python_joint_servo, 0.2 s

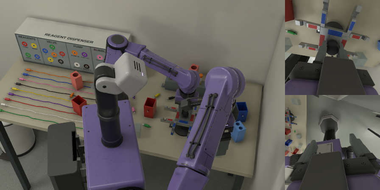R joints 164 30 66 87 32 -148 116, 333 -131 560, 0 0 -100, 0 -100 0, 94. L joints 126 84 45 126 -63 -97 138, 391 341 113, 0 0 -100, 92 -38 0, 32. Torso joints 749. Base. Camera 47 -741 1414, 10 68 -72, 99 -16 -2
right.servo_j([2.871, 0.529, 1.158, 1.512, 0.552, -2.582, 2.016])
right.gripper.move(0.094)
left.servo_j([2.200, 1.473, 0.787, 2.201, -1.102, -1.695, 2.400])
left.gripper.move(0.032)
torso.move(0.749)
base.move(0.000, 0.000, 0.000)

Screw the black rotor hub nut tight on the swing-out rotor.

right.servo_j([2.870, 0.530, 1.157, 1.513, 0.551, -2.582, 2.016])
left.servo_j([2.190, 1.469, 0.796, 2.201, -1.104, -1.692, 1.761])
left.gripper.move(0.024)
base.move(0.000, 0.000, -0.001)
